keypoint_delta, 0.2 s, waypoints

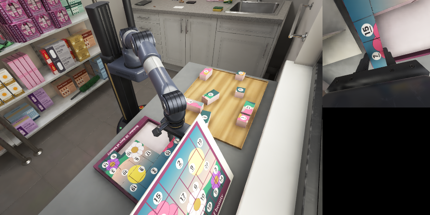R 2 608 417, 0 100 0, -80 0 60, 42. Base. Camera 653, -7 69 72, 99 10 0

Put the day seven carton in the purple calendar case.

R501500500511500491487500509 B500500500
